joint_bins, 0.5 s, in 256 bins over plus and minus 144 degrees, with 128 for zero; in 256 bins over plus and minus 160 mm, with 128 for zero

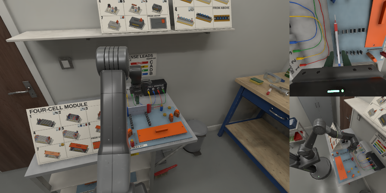R joints 19 51 61 0 68 80, 626 -261 136, 0 0 -100, -99 15 0, 26. Torso joints 523. Base. Camera -86 -34 711, 75 -30 -58, -37 -93 0

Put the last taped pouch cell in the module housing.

128 130 129 128 125 128 59 128 128 128 128
